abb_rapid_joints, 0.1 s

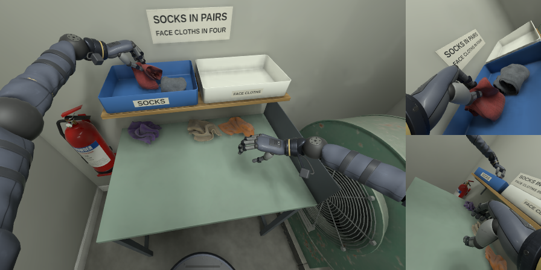R joints 43 62 -68 96 -39 36 93, 497 -179 1013, 16 47 -87, 28 82 50, 56, tips 15 11 124, 21 82 125, 4 82 125, -12 83 122, -27 85 109. L joints 85 31 -71 32 133 -54 -67, 789 248 1239, 35 -39 -85, -57 63 -52, 3, tips 21 -34 125, 22 -54 127, 5 -51 127, -13 -47 122, -28 -49 109. Torso joints 847. Base. Head 0 49. Camera 130 -1 1556, 66 0 -75, 0 -100 0
T_ROB_R: MoveAbsJ [43.4,62.0,-67.5,96.1,-39.1,35.6,92.7], vmax, fine, tool0;
T_ROB_R: g_MoveTo 56.1;
T_ROB_R: Set_thumb [15.0,11.1,124.2];
T_ROB_R: Set_index [20.8,82.2,125.4];
T_ROB_R: Set_middle [3.9,82.3,125.4];
T_ROB_R: Set_ring [-12.3,82.9,121.9];
T_ROB_R: Set_little [-27.4,85.0,109.0];
T_ROB_L: MoveAbsJ [85.3,31.0,-71.3,31.9,133.1,-54.5,-66.7], vmax, fine, tool0;
T_ROB_L: g_MoveTo 3.5;
T_ROB_L: Set_thumb [21.5,-34.0,125.3];
T_ROB_L: Set_index [22.2,-53.9,126.7];
T_ROB_L: Set_middle [5.4,-51.0,126.8];
T_ROB_L: Set_ring [-12.7,-47.0,121.6];
T_ROB_L: Set_little [-27.8,-49.4,109.0];
Set_torso [847.4];
Set_base [0.0,0.0,0.0];
Set_head [0.0,48.7];

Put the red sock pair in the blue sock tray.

T_ROB_R: MoveAbsJ [42.9,61.6,-67.4,95.6,-38.9,35.7,92.1], vmax, fine, tool0;
T_ROB_R: g_MoveTo 55.7;
T_ROB_R: Set_thumb [15.1,11.6,124.2];
T_ROB_R: Set_index [20.7,82.3,125.4];
T_ROB_R: Set_middle [4.0,82.8,125.0];
T_ROB_R: Set_ring [-12.3,83.1,121.9];
T_ROB_R: Set_little [-27.4,84.7,108.7];
T_ROB_L: MoveAbsJ [85.3,36.6,-74.7,41.5,130.9,-52.1,-60.9], vmax, fine, tool0;
T_ROB_L: g_MoveTo 0.6;
T_ROB_L: Set_thumb [20.0,-75.7,103.8];
T_ROB_L: Set_index [17.9,-26.9,114.2];
T_ROB_L: Set_middle [4.9,-37.0,118.9];
T_ROB_L: Set_ring [-12.7,-47.4,121.3];
T_ROB_L: Set_little [-27.8,-49.4,109.1];
Set_torso [850.5];
Set_head [0.1,48.5];
